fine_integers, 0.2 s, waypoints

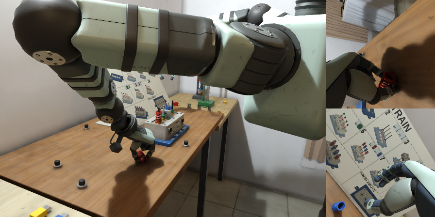R 662 -151 191, 0 0 -100, 86 52 0, 34, tips 12 16 104, 20 63 105, 5 63 105, -8 34 55. L 378 202 16, 32 -12 -94, 36 93 0, 11, tips 13 -23 104, 13 -55 105, 5 -37 60, -8 -34 53. Base. Camera -137 584 350, 72 -64 -27, -66 -75 3
66181,-15081,19129,15459,27348,70,3422,1203,1604,10421,2001,6285,10516,508,6287,10490,-803,3360,5532,37757,20190,1564,5049,27495,-931,1053,1272,-2256,10437,1258,-5461,10542,519,-3676,5989,-841,-3383,5298,0,0,0

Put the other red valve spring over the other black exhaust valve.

66180,-15093,19132,15464,27354,80,3401,1218,1652,10436,1998,6292,10513,505,6294,10486,-801,3360,5542,37776,20212,2156,5050,27496,-934,0,1304,-2463,10395,1290,-5196,10547,515,-3666,5958,-842,-3378,5355,3,2,1
